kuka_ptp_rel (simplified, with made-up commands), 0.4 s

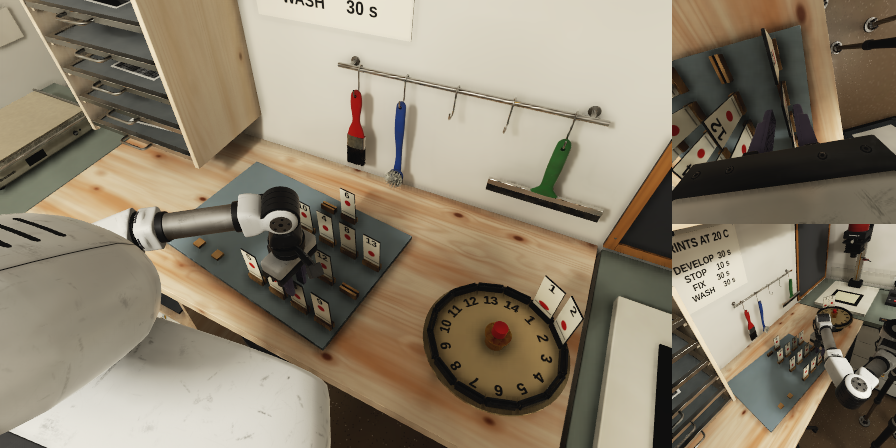R joints -72 98 77 137 75 93 42, 558 16 108, 0 1 -100, -95 31 0, 26. Torso joints 646. Base. Camera 119 -261 844, 63 25 -74, 31 -95 -5

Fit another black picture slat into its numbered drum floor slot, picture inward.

PTP_REL {A1 0.01, A2 -0.02, A3 0.09, A4 -0.01, A5 0.04, A6 -0.02, A7 0.00}
GRIP(0.0)
